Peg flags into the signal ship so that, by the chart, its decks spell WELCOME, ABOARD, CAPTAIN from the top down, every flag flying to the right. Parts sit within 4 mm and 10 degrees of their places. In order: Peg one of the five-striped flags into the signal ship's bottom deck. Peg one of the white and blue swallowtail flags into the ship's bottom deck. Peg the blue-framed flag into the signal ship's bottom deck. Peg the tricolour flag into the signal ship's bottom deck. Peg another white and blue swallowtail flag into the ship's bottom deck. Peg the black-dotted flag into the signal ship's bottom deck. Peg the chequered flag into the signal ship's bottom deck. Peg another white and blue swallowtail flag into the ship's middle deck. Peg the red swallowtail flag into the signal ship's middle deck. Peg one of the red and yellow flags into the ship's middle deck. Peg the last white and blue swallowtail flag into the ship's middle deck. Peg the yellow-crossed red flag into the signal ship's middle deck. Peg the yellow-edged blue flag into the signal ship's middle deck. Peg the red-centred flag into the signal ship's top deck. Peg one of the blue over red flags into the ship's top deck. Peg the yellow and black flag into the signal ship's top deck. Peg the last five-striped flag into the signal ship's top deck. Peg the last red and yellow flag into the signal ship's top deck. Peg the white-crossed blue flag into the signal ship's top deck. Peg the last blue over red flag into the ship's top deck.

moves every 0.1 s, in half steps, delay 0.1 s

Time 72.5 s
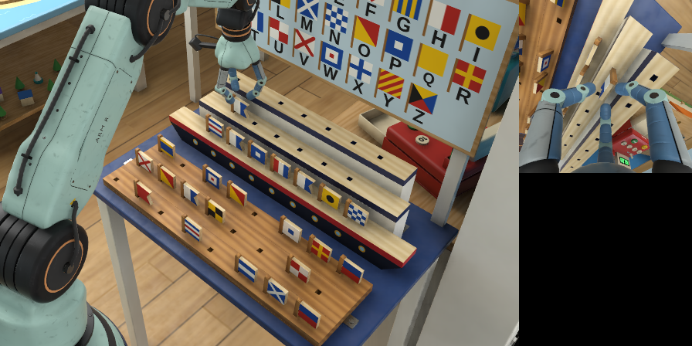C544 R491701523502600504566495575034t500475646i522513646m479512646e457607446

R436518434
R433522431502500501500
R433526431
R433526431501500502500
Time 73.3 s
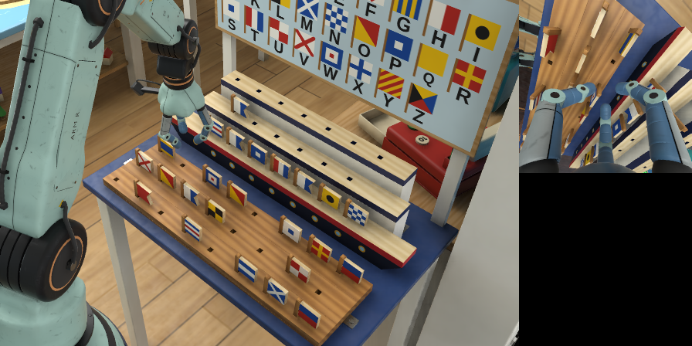C544 R463711494502600508566493575034t500475646i522513647m479512646e445589428

R436528434502500501500
R439526437
R454524453501500502500
R473524473
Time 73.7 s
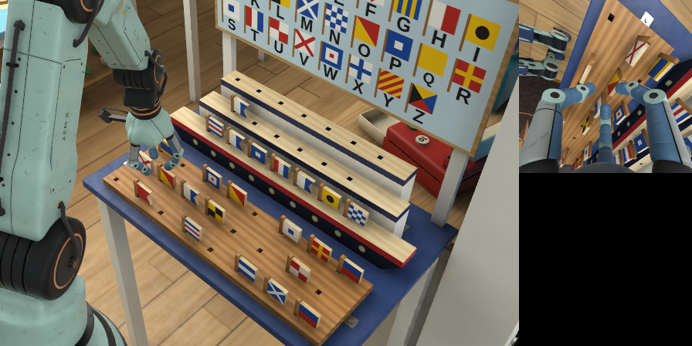C544 R448717479502600510566492575034t500475646i522513647m479512646e440585422

R488524487
R497520497
R500514500
R500510500
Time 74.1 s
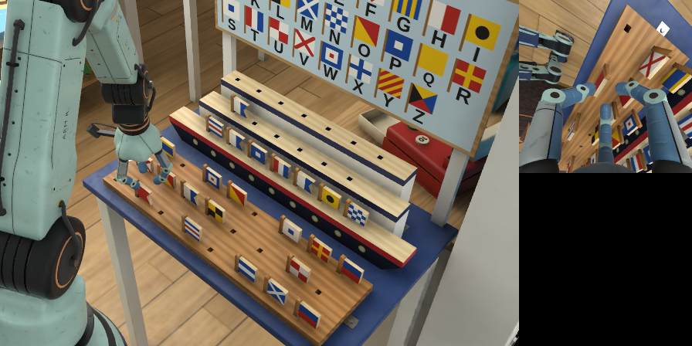C544 R445722476501600510566492575034t500475646i522513647m479512646e440586424

hold
R500502500
hold
hold
R500512500t500506500i495497500m504497500
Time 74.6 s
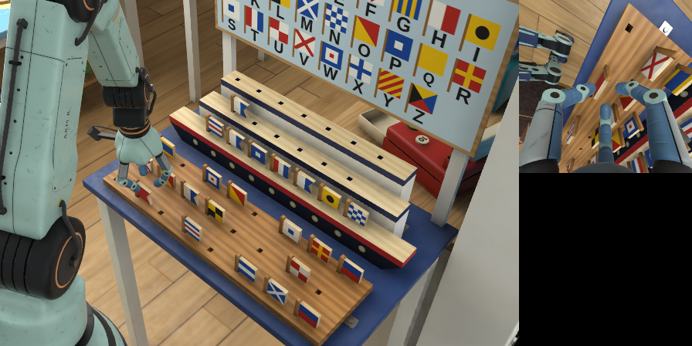C544 R445723476501600510566492575034t500475646i522513647m479512646e440587425

R499524498t500512500i490494500m509494500
R499526498t500512500i489494500m510494500
R500522500t500502499i496498498m503499499
R500516500t500508496i489493494m511494494
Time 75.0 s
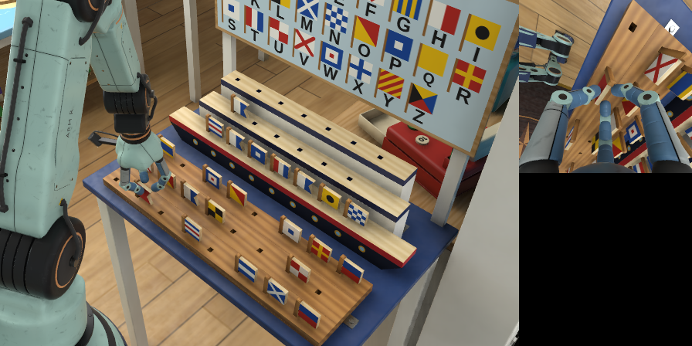C544 R445728475501600509566492575014t500486647i513508647m487508647e441589429

R501508502t500515491i481489487m519489487
Rt500520489i477486484m523486484
R500502500i483487487m516488488
Rt500519489i485488488m514488489
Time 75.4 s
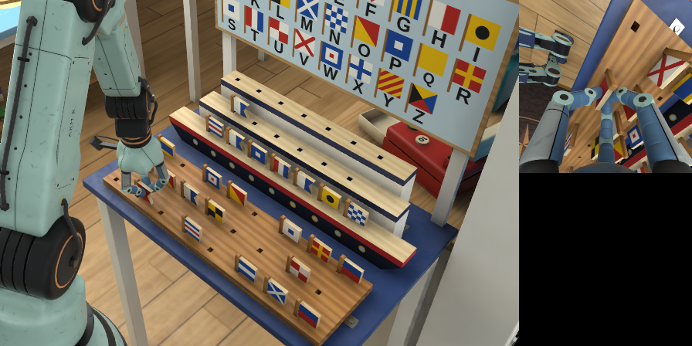C544 R445729476501600509566492575004t500487645i506506643m494506642e442590430

R501498502
R500490500t500519489i486487488m514487489
R502478499
R502464499
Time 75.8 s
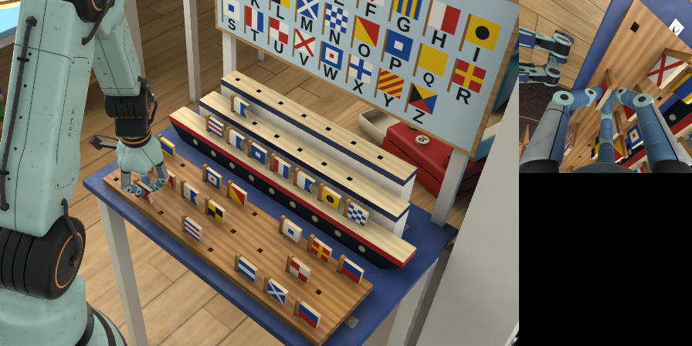C544 R444728475501600509566492575003t500487645i506505643m494506642e441588428

R502454501
R511452507t500520488i486487488m512487489
R526452515
R549452531
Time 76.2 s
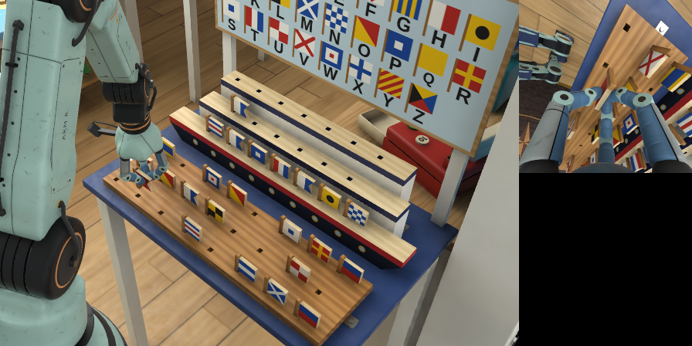C544 R446719476501600510566492575003t500487645i506505643m494505642e440585422

R570454545498500499500
R581460553i487486489m512486490
R583468554498500499500
R585474553498502499500
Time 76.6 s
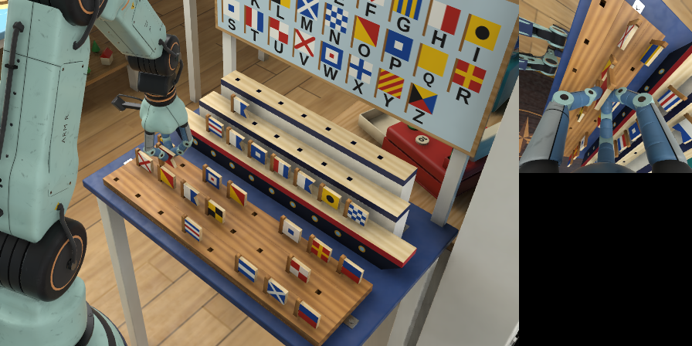C544 R459709485501600509566493575003t500487645i506505643m494505642e443585421

R585478551498502499500
R585480553498500499500i488486489m511486490
R583482554
R583486554499500496500
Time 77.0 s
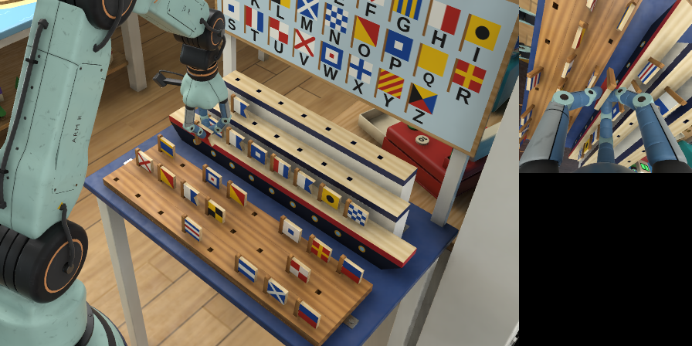C544 R478704496501600506566494575003t500487645i506505643m494505643e449591428

R585488553497502497500
R583494552m510485490
R576498550
R555500536499500498500
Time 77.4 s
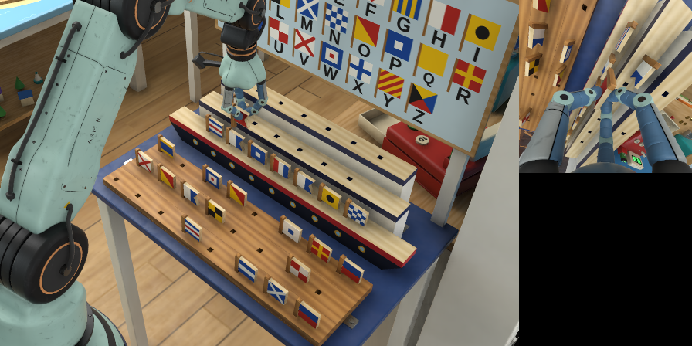C544 R499701510502600504567495574003t500487645i506505643m494505643e460603440

R534502521i489485490m509485491
R516502510
hold
R500502500
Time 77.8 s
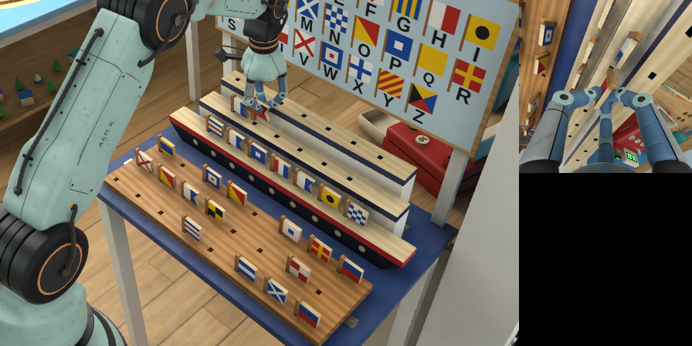C544 R505701514502600504567496574003t500486645i505504643m494504643e463607442

hold
Rt500521487i491485490m509486491
hold
Rt500522487m508485492
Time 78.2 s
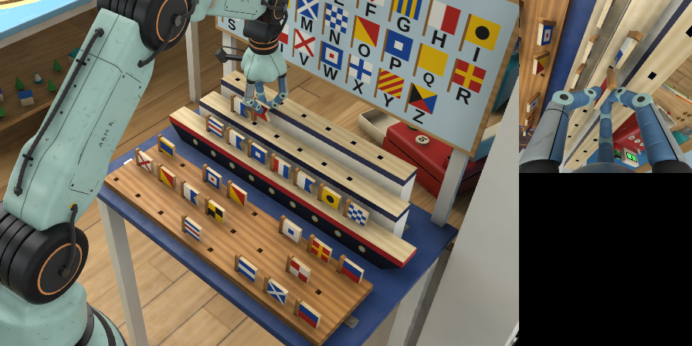C544 R506702514503600504567495574003t500486645i505504643m494504643e462607442

hold
hold
R501504502
R502510501
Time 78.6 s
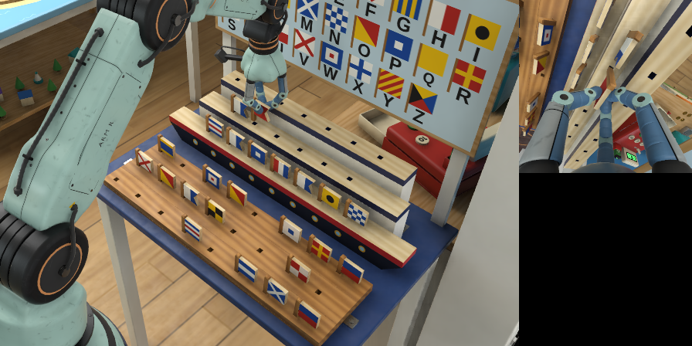C544 R505701514503600504567495574003t500486645i506504643m494504643e462607442

R502512501i492485491m507485492
R501510502
R501510502
R500512500
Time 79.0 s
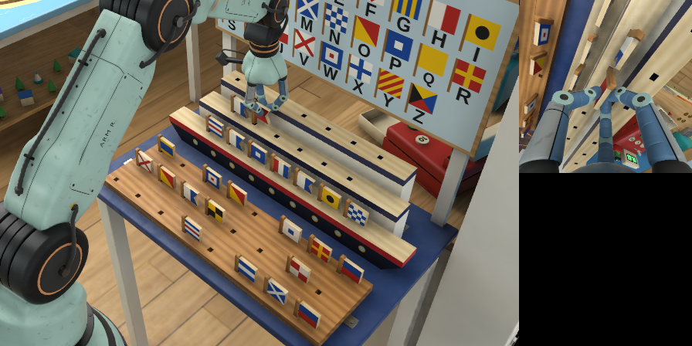C544 R506704514503600504567495574003t500486645i506504643m494504643e463608443

R500512500
R498514501t500523486i493485492m506485493
R500512500
R500510500
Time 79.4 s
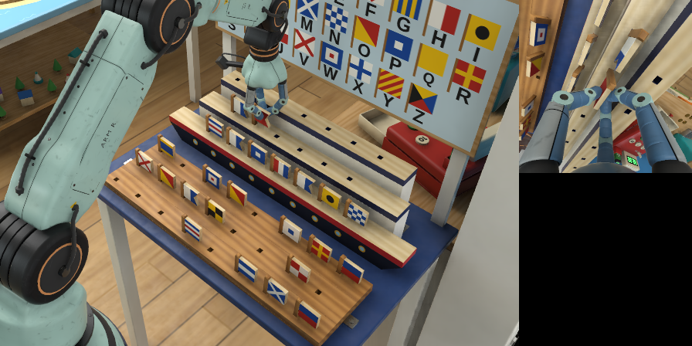C544 R506707514503600504567495574003t500486645i506504643m494504643e463609444

R500510500
R500508500
Ri494484492m505485493
hold
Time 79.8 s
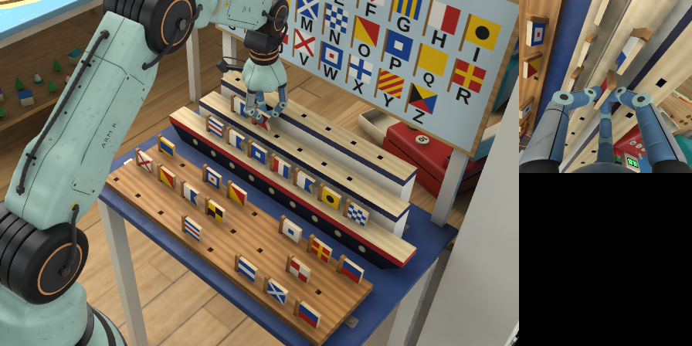C544 R506708514503600504567495574003t500486645i506504643m493504643e464609444

hold
R498504501t500515492i496490495m504491496
Rt500503499i499498500m501498500
R498502499t500498500i502501500m499501500
R498496499t500496500i503502500m497502500
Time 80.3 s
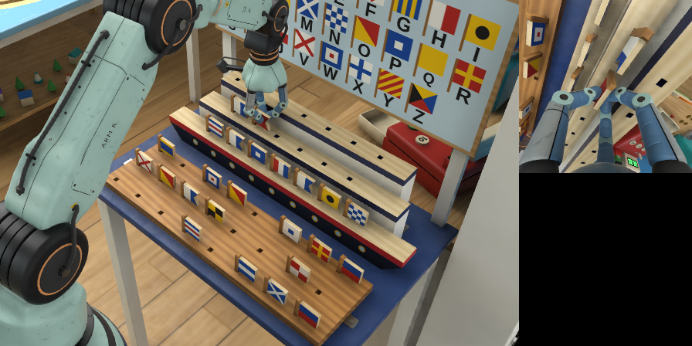C544 R506708514503600504567495574005t500485646i506505644m493505644e464609444

R498484499t500492500i509504501m491504501
R498474501t500490501i514506502m486506502
R500470500t500494500i514506502m486506502
R498472499500502500500i508504502m493504502
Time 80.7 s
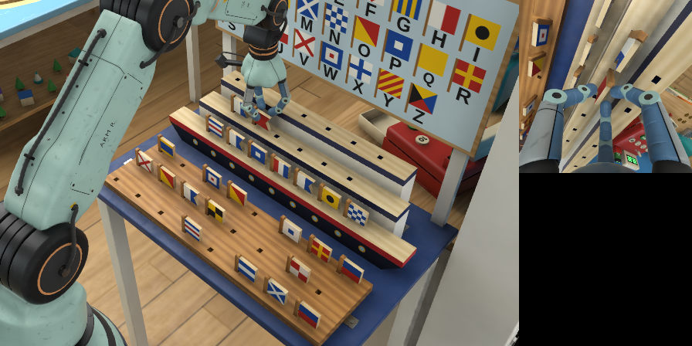C544 R505703514503600504567495574030t500475646i519511645m481511645e463607443

R490480495
R475492487500500500500t500500501
R453504475
R433512466502498501500
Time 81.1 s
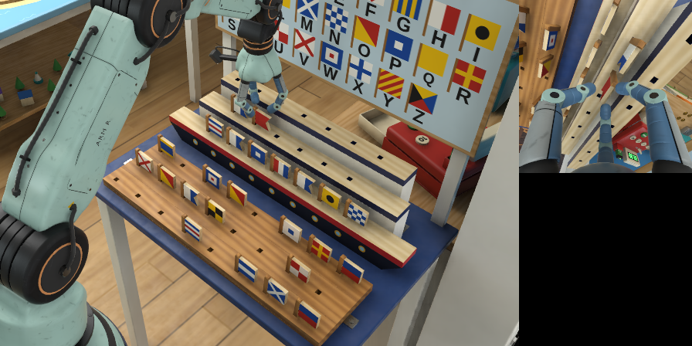C544 R502701512503600504567495574035t500475646i522513647m478513647e461605441

R421518459
R418524456502500501500
R418528458502500501500
R418530458502498501500
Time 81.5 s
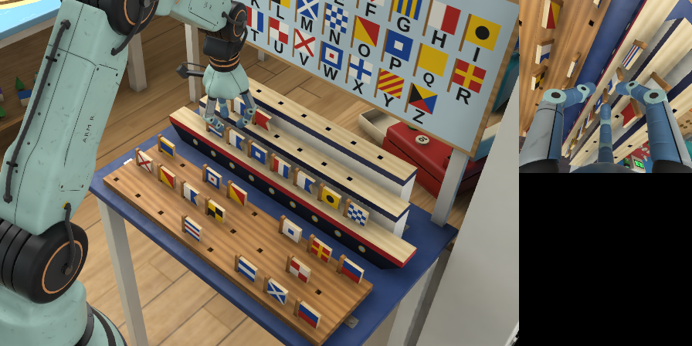C544 R482707502503600507567493574035t500475647i522513647m478513647e452594433

R418530456502498501500
R418532456503500503500
R420532458
R426532462502498501500
